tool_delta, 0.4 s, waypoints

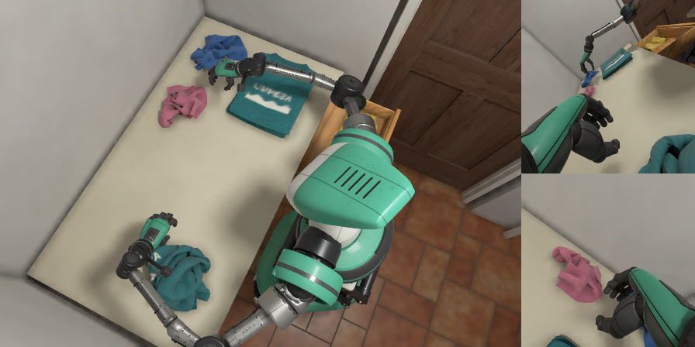R -139 1267 851, -26 97 0, -90 -24 36, 39, tips 14 20 124, 21 74 126, 4 74 126, -12 74 122, -27 76 109. L -279 1237 265, 10 97 23, -36 25 -90, 30, tips 15 -24 124, 21 -70 125, 4 -69 125, -12 -70 122, -28 -72 109. Base. Camera 2187, 2 93 35, 100 -2 0

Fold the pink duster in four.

R605567523508491500501t500500500r500500500l500500500 L500500500500500500501t500500500i500499500m500499500r500499501l500500500 B500500500
